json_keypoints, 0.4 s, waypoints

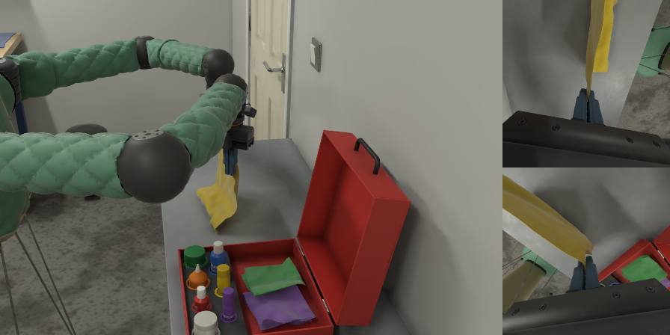R 701 -86 178, -1 0 -100, 84 -54 0, 2. L 700 141 178, 0 0 -100, -100 8 0, 2. Base. Camera 532 -1376 831, 15 88 -45, 99 -17 1
{"right": {"points": [701.4, -86.0, 297.7, 691.5, -80.5, 177.7, 709.9, -92.2, 177.6]}, "left": {"points": [699.9, 141.3, 298.3, 688.9, 141.9, 178.3, 710.6, 140.1, 178.3]}, "base": [0.0, 0.0, 0.000]}

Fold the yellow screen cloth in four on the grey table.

{"right": {"points": [736.3, -86.2, 262.6, 727.9, -81.0, 142.5, 744.9, -92.3, 142.6]}, "left": {"points": [735.2, 141.7, 263.2, 725.4, 142.2, 143.2, 745.3, 140.5, 143.2]}, "base": [0.0, -0.1, 0.000]}
